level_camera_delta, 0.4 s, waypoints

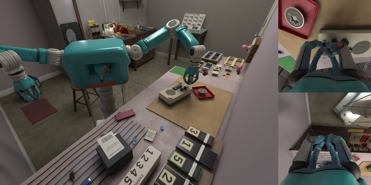R -561 421 520, 1 100 0, 99 -1 16, 5, tips 0 -9 124, 9 0 124, 0 9 123, -9 0 123. L 331 485 746, 0 100 0, -18 0 -98, 14, tips 0 13 122, 15 0 122, 0 -15 123, -13 0 122. Base. Camera 598, -1 60 80, 100 2 0

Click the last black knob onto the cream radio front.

R500500500500500500499t500500500i500500500m500500499r500500500 L498516502500500500486t500491496i487502493m500512494r512502493 B500500500
